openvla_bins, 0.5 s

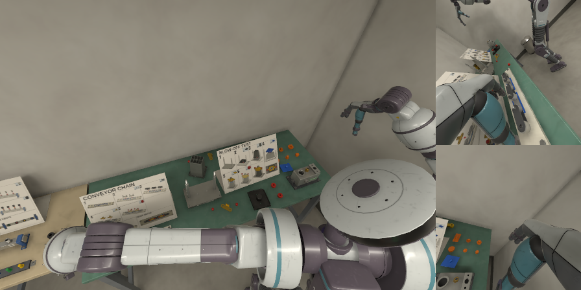R 689 -114 1038, -1 68 73, 6 -73 68, 119, tips 21 -14 152, 30 130 154, 6 130 155. L -521 507 998, -11 48 87, -92 28 -27, 85, tips 21 14 152, 22 -129 153, 8 -54 93. Base. Camera 2012, 1 -68 -73

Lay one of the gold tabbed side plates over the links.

128 128 128 128 128 128 255 128 128 128 128 128 128 128 128 128 173 74 120 113 144 119 114 128 113 129 128 144 128 128 128 128 128 128 128
